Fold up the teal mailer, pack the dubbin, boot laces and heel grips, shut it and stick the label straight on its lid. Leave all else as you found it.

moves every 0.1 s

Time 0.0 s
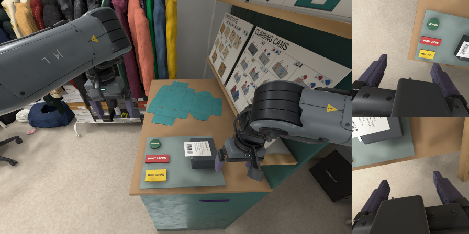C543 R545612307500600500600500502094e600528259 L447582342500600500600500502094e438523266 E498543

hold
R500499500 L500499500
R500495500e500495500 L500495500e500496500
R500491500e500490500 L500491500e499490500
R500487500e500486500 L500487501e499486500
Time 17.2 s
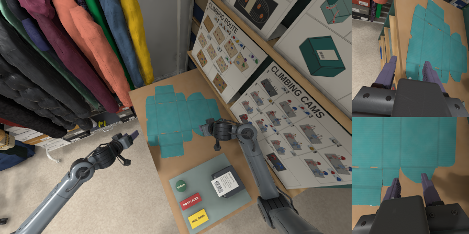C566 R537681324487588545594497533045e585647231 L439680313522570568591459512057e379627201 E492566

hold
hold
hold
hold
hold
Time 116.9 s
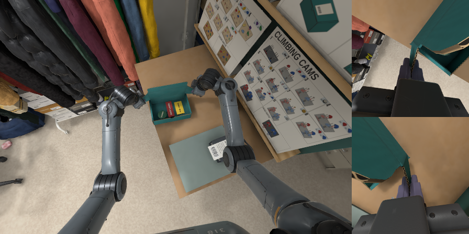C569 R524677359481593531528475593006e555639260 L451677344511591539562525425007e439642236 E491569

R494505489498529508500 L509502493501471492500
R493504491498529508500 L510502495501471492500
R492504491497529508500 L510502496500472492500
R491503493497529507500 L511501497500472492500
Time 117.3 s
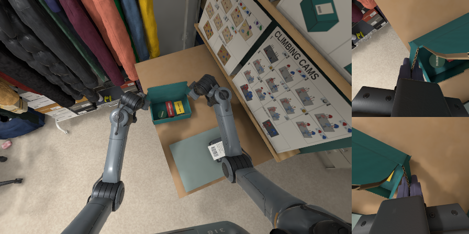C569 R521678354485592535572485568006e555643253 L456678341503590544592514465007e436645231 E491569

R491503494497529507500 L511501498500472492500
R490503495497529508500 L512500499501472493500
R489503495498529508500 L512500500501472493500
R489503496500527507500 L511501500502474493500
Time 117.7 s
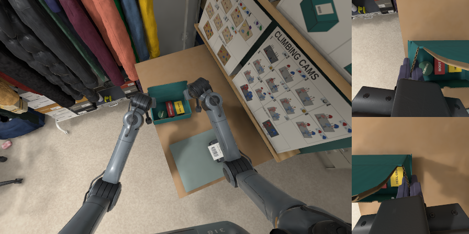C569 R516678352491592537595497532006e557644250 L461679341493589544600504508007e433644232 E491569

R491505496502524507500 L509502500505477494500
R496508494509514507500 L506505497510487497500
R501512492515505505500 L504509493515496501500
R503515490518501504500 L503513489518500503500
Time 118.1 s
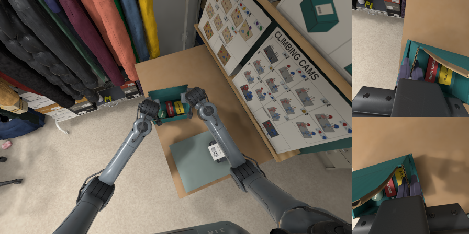C569 R514681349492586550599504510006e566646246 L464681339486582555596496529007e425643232 E491569

R502516490520500504500 L503514490520501504500
R503518491521499504500 L502516491521502505500
R503520492522497503500 L501517491521503506500
R503519493521497502500 L500516493519503506500
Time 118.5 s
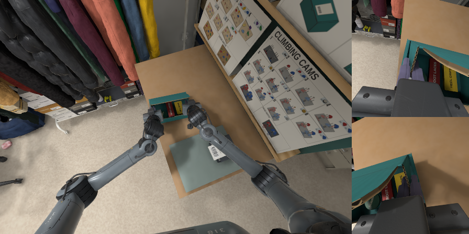C569 R515687346486565575599505514006e585645241 L464688335483559579597495525007e412638233 E491569

R503516495517498501500 L500514495516502505500
R502510497510499501500 L500508497510501503500
R501504499504500500500 L500503498
hold
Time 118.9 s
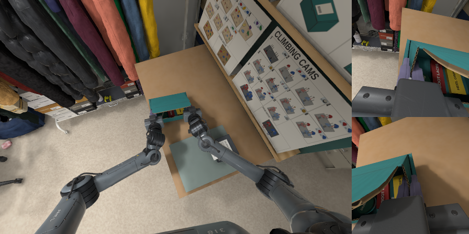C569 R516692344484551584599504516006e587645238 L464692334482545587597496523007e415639233 E491569

hold
L500500500500500500517
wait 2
L500500500500500499500
hold
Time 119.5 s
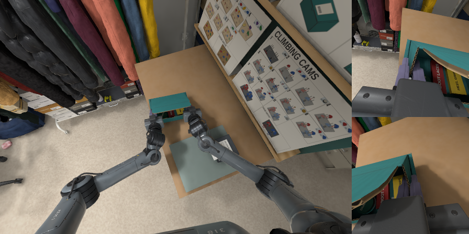C569 R516692344484551584599504516006e587645238 L464692334481545587597497523010e415639233 E491569

hold
hold
hold
L500499498
L502494489
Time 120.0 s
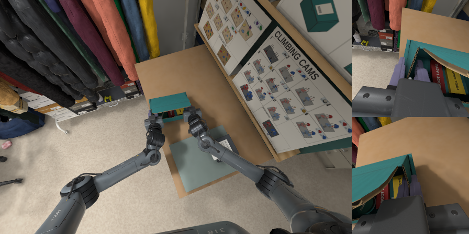C569 R516692344484551584599504516006e587645238 L464691333482545587597496523024e414639233 E491569

L505489479500500499508
L505484469497501494500e482497489
L503481466494502488513e469493483
L497485478493504482500
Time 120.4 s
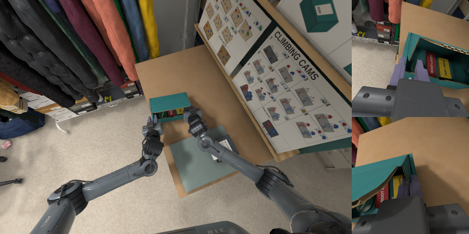C569 R516692344484551584599504516006e587645238 L466684320490553585597484521027e406638228 E491569

L494492492493505476517
R500501500 L491494499493506474500e457482474
L492495499493506475504e462479481
L492494499491507474500e468478486
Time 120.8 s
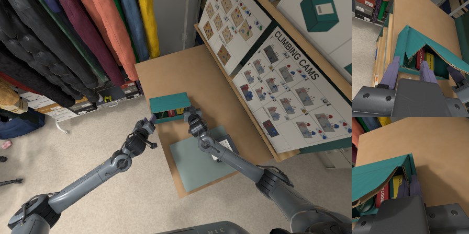C569 R516692344484551584599504516006e587645238 L463681320518559578586452517045e389631218 E491569

L492494498489508472505e472478490
L490494498487509471500e477478496
L490493498486509471504e482480501
L490492498485509471500e487484505
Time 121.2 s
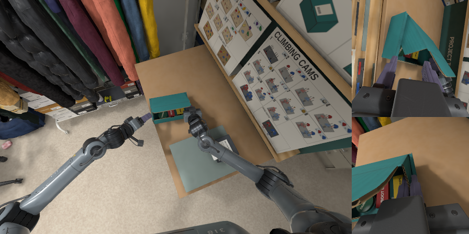C569 R516692344484551584599504516006e587645238 L459678319552558563562424519054e379623215 E491569

L490492498484509471504
L490490499483509471500
L490489499483509471504
L489488500483508472500
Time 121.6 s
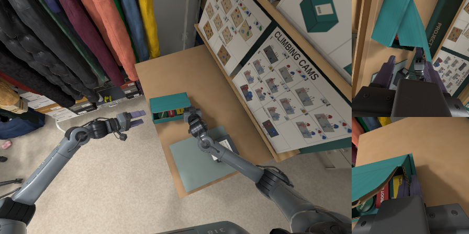C569 R516692344484551584599504516006e587645238 L455674318581542541529411534062e377619219 E491569

L488488499483508473505
L488487500484507474500
L489487500484507474500
L497487501485507476500
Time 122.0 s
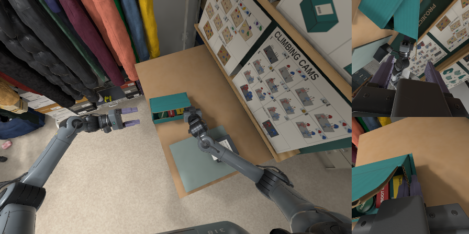C569 R516692344484551584599504516006e587645238 L450668318596515525499416555067e382619230 E491569

L509487504486505479493
L527491507490504485500
L544497510496502493483
L545499510
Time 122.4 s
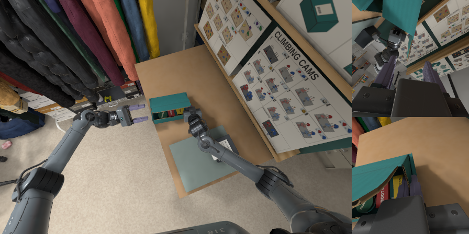C569 R516692344484551584599504516006e587645238 L461665321598500519487425564059e392622240 E491569

L534501506500500500460
L518501504500500501460
L507501501500500501464
hold
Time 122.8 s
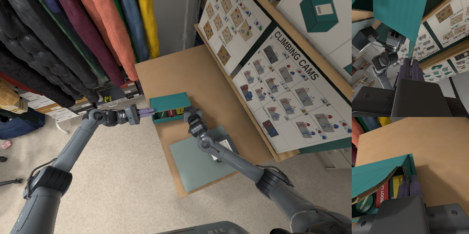C569 R516692344484551584599504516006e587645238 L471665323598500519488425564003e397625241 E491569

L499500500
hold
hold
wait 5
R500501500500500501518
